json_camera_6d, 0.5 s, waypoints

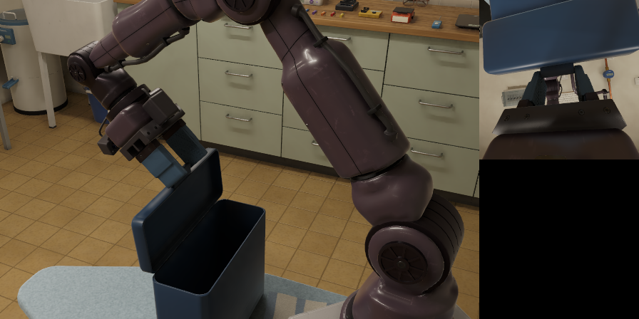R -77 6 746, 66 74 8, 40 -44 80, 50. Camera 1534, 0 -88 -48
{"arm": {"position": [-0.077, 0.006, 0.746], "rotation": [-0.631, 0.502, 0.591, 0.399, -0.443, 0.802], "gripper": 0.050}}

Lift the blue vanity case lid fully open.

{"arm": {"position": [-0.077, 0.007, 0.746], "rotation": [-0.632, 0.500, 0.591, 0.399, -0.444, 0.802], "gripper": 0.062}}
